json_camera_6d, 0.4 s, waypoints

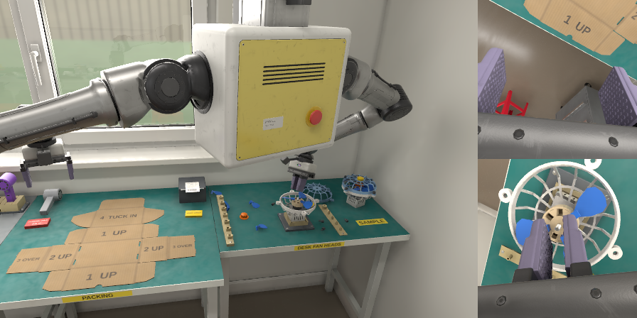R 230 111 1268, -24 97 5, -68 -20 70, 15. L -536 51 916, -3 91 41, 87 -18 46, 94. Base. Camera 1540, 3 -91 -41
{"right": {"position": [0.230, 0.111, 1.268], "rotation": [-0.692, -0.136, -0.709, -0.681, -0.202, 0.704], "gripper": 0.015}, "left": {"position": [-0.536, 0.051, 0.916], "rotation": [-0.494, -0.372, 0.786, 0.869, -0.182, 0.460], "gripper": 0.094}, "base": [0.000, 0.000, 0.000]}

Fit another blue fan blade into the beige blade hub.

{"right": {"position": [0.197, 0.112, 1.256], "rotation": [-0.973, -0.228, -0.038, -0.038, -0.004, 0.999], "gripper": 0.015}, "left": {"position": [-0.536, 0.051, 0.916], "rotation": [-0.494, -0.372, 0.786, 0.869, -0.181, 0.461], "gripper": 0.094}, "base": [0.000, 0.000, 0.000]}
